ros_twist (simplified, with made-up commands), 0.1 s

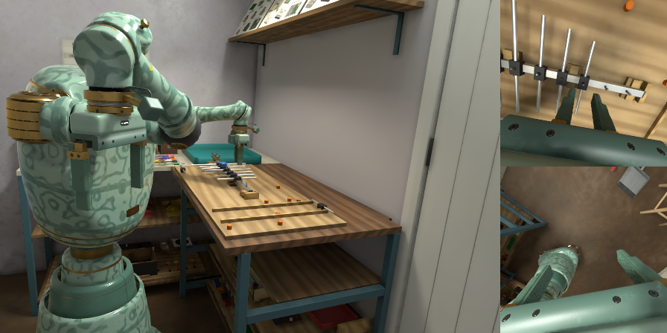R 412 -390 271, 0 0 -100, 0 -100 0, 110. L 297 529 129, 0 0 -100, 64 -77 0, 28. Base. Camera 761 -813 440, -28 93 -23, 95 30 6

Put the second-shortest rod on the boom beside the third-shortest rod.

right_twist: {linear: {x: 0.000, y: 0.000, z: 0.000}, angular: {x: 0.00, y: 0.00, z: 0.00}}
right_gripper: {position: 0.110}
left_twist: {linear: {x: 0.000, y: 0.000, z: 0.000}, angular: {x: 0.00, y: 0.00, z: 0.00}}
left_gripper: {position: 0.028}
cmd_vel: {linear: {x: -0.014, y: 0.014}, angular: {z: 0.05}}
